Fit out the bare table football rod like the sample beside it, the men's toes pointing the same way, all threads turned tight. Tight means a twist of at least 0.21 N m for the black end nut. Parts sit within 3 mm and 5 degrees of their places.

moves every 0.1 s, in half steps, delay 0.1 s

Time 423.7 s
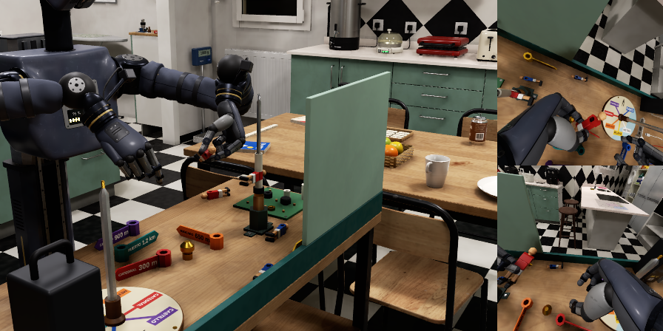C517 R451584532535587535560508420016t515525624i515569625m507543574r490540566l478539560e342549511 L477581556434542438436424516002t515466624i516443626m507455563r490458556l478459551e490575663

R509408554538542495500 L490464541462494549500
R511410556538542495500 L489466538462492549500
R514414558541542495500 L488466537461492548500
R520424563541542495500e553452518 L485466537461494548500
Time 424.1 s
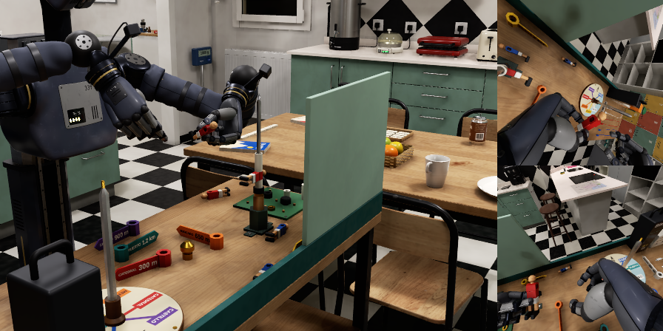C517 R454563544551574544534530411016t515525624i515569625m507543574r490540566l478539560e350542512 L475572564430498428465414536002t515466624i516443626m507455562r490457556l478458551e488590678

R526438568541542495500e556454520 L485466537461494548500
R537456575541544495500e565458525 L485464537462492549500
R541470576539542493500 L485466534465492546500
R537484565532536495500 L488472527469496537500
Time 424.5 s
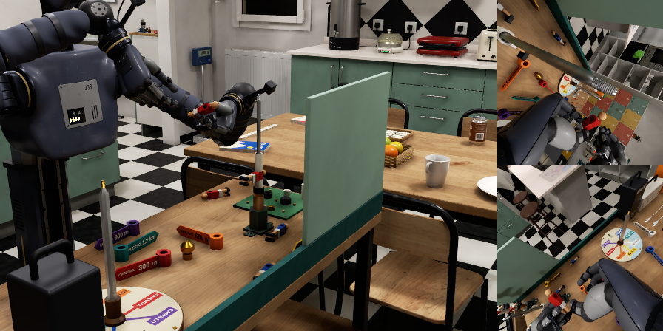C517 R462548561570556544505558419016t515525624i515569625m507543574r490540566l478539560e367530518 L472561573446450432496421562002t515466624i516443626m507455562r490457556l478458551e478608689

R529494550524526496500 L492480516477498525500
R515500526513514497500 L494490508489498514500
R505500507
hold
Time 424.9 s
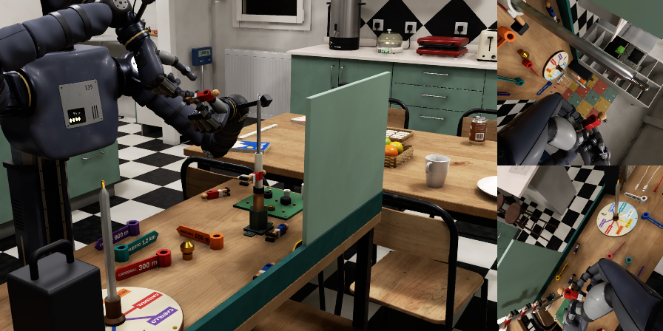C517 R467547570578548539494569428016t515525624i515569625m507543574r490540566l478539560e373528521 L471557577457433439506431572002t515466624i516443626m507455562r490457556l478458551e473613690

hold
hold
hold
R509508505494502501500
